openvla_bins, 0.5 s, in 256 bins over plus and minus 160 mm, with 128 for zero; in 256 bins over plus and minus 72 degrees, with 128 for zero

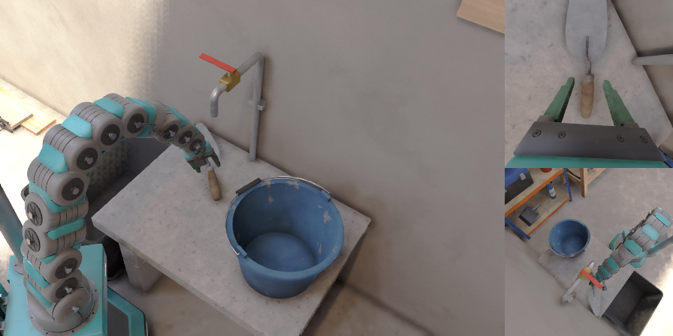R -144 -5 1612, 18 37 91, 96 -29 -7, 56. Camera 1298, 5 -64 -76

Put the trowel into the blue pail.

133 139 153 128 128 128 179
